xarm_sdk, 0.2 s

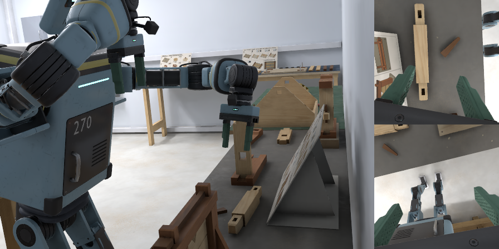R 329 -161 440, 0 0 -100, 0 -100 0, 110. L 517 107 207, -12 -24 -96, -95 31 4, 64. Base. Camera 821 -1111 561, -34 91 -22, 94 33 -9
right.set_servo_cartesian([328.7, -160.5, 440.2, -179.8, -0.3, 0.1])
right.set_gripper_position(850)
left.set_servo_cartesian([516.6, 107.3, 207.3, 177.7, -15.1, -107.4])
left.set_gripper_position(497)
base.move(0.0, 0.0, 0.0)

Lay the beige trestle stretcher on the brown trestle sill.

right.set_servo_cartesian([328.8, -160.5, 440.1, -179.8, -0.3, 0.1])
left.set_servo_cartesian([519.5, 102.3, 194.2, 178.3, -15.9, -105.8])
